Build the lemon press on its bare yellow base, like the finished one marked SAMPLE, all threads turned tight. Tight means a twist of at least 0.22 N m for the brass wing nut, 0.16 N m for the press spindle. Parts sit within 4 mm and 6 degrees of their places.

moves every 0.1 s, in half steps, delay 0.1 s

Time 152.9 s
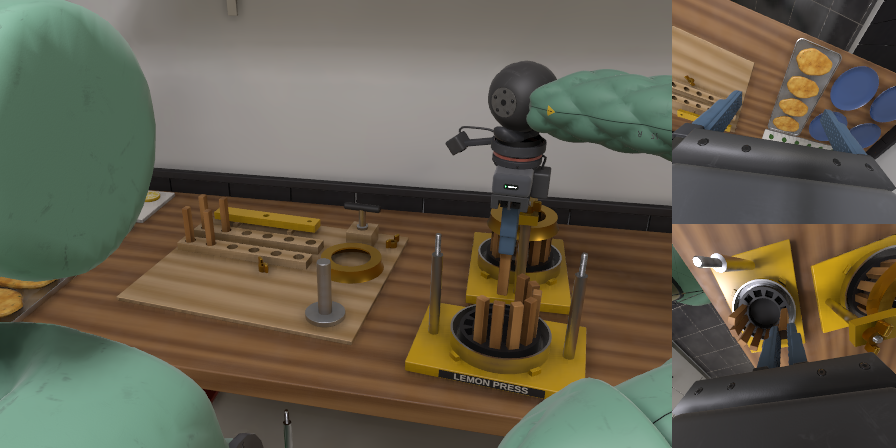C525 R555607454500600500534500594011e628546351 L374567486500600500401500514110e281550408

R500518498
R498510498
R498504496
R500500496
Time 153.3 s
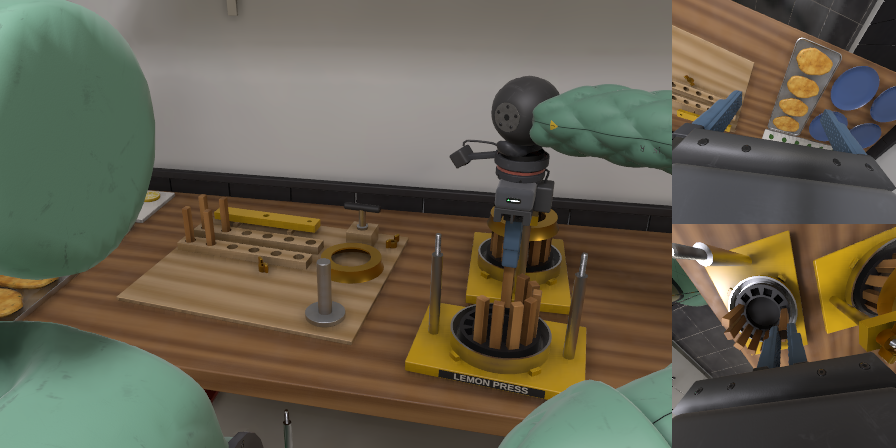C525 R556611454500600499535501594011e628548350 L374567486500600500401500514110e281550408

R500500498
hold
hold
hold
hold
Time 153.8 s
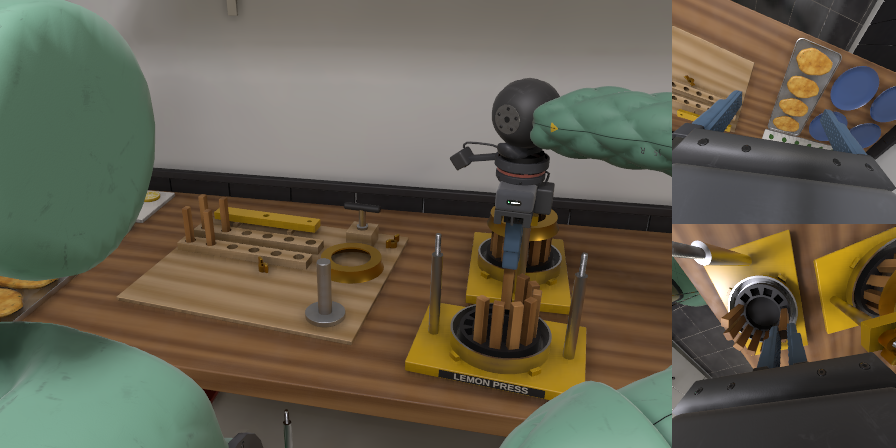C525 R556611453500600499535501594011e629548350 L374567486500600500401500514110e281550408

hold
hold
R498498498
hold
R498496498
R498496498
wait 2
R500500498
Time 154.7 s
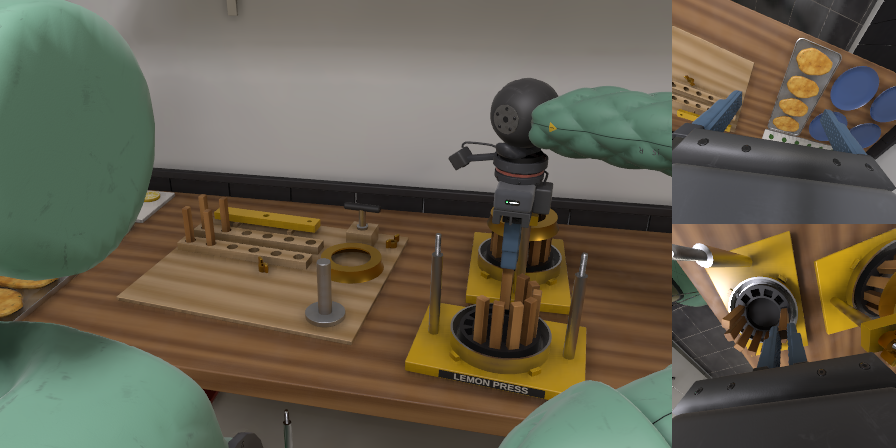C525 R556611454500600499535501594011e628548350 L374567486500600500401500514110e281550408

R500504496502502500500
R500508496
R500508498
R500508498
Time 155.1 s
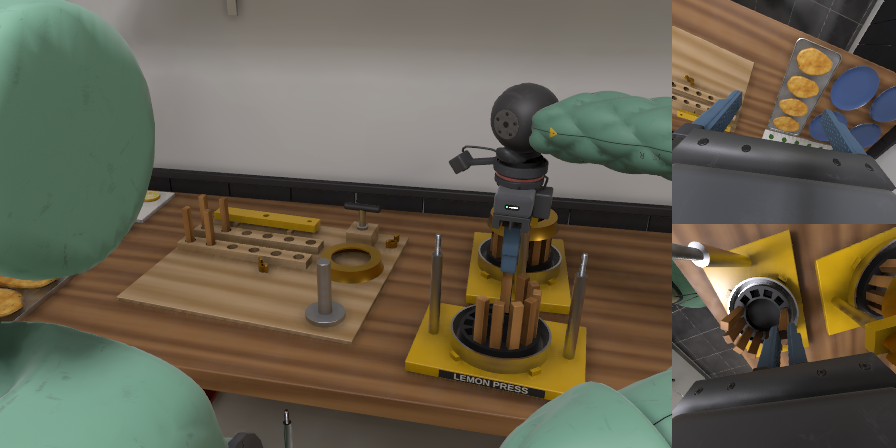C525 R556613453500600500536500593011e629549350 L374567486500600500401500514110e281550408

R500508498
R500506498
R500506498
R498508498
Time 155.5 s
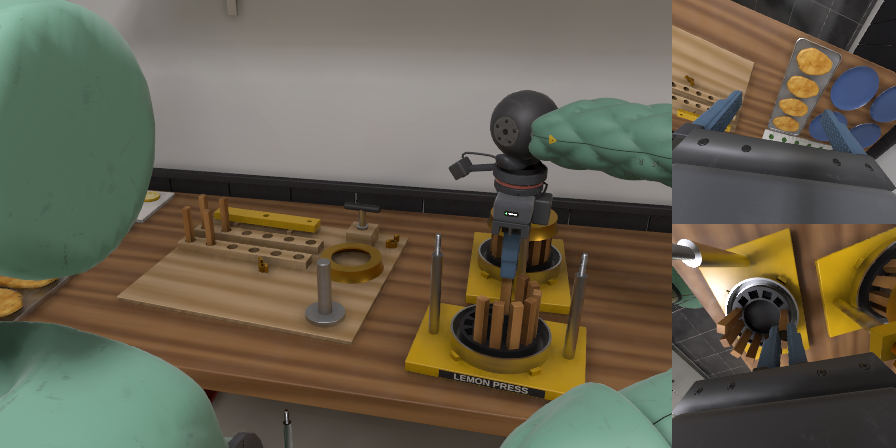C525 R556615453500600500536500593011e629550350 L374567486500600500401500514110e281550408

R498508498
R500506498
hold
hold
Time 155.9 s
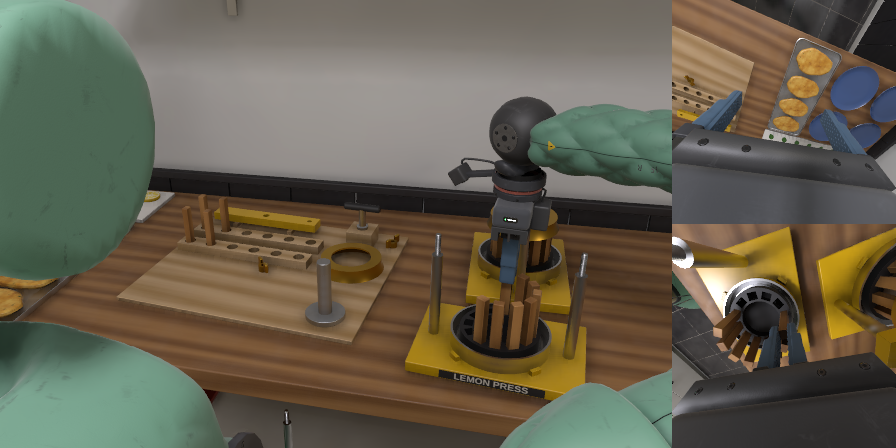C525 R556617453500600500536500593011e629551350 L373567486500600500401500514110e281550408

hold
hold
R500498498500500500510
R500498498500500500509
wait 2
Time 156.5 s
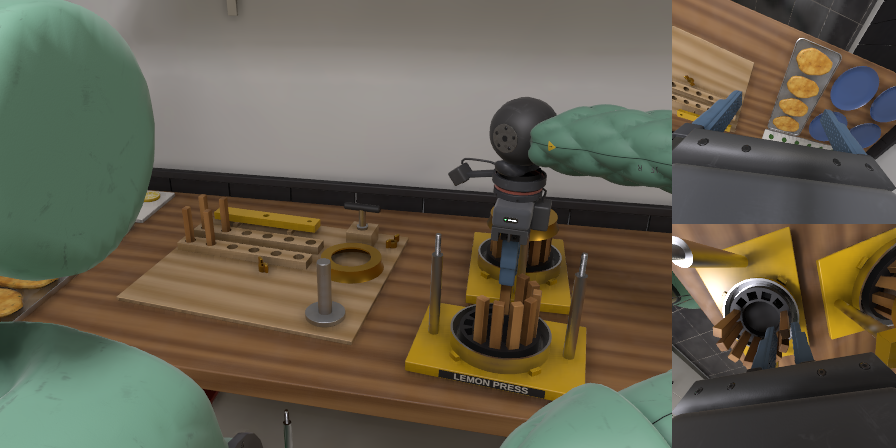C525 R556617453500600500536500593021e629551350 L374567486500600500401500514110e281550408

hold
hold
hold
hold
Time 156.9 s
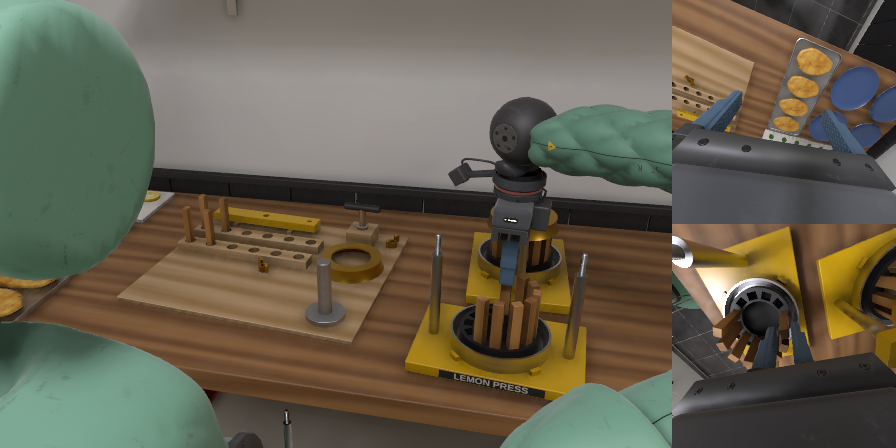C525 R556617453500600500536500593020e629551350 L374567486500600500401500514110e281550408

hold
hold
R498472498e491484512
R494450500500498500510e487472513
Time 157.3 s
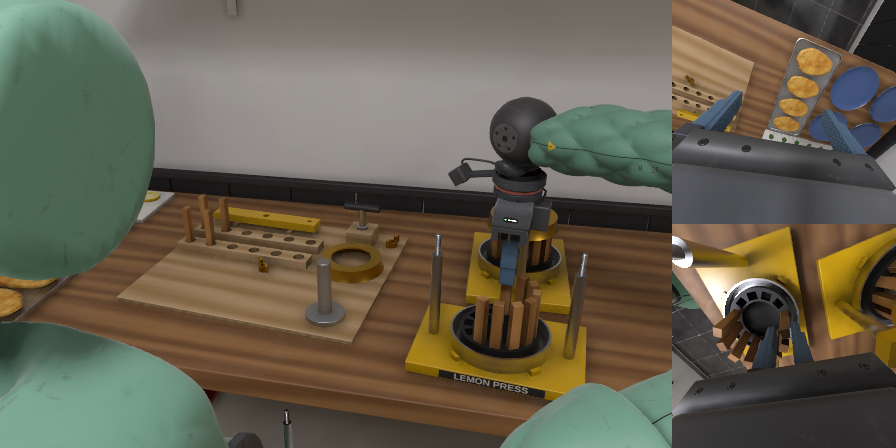C525 R556615453499600500536500593020e629550350 L374567486500600500401500514110e281550408

R480448509500492498500e483474529
R459462522500484500500e473476553
R432478539500474500500e460470578
R413492552500468500500e449470598
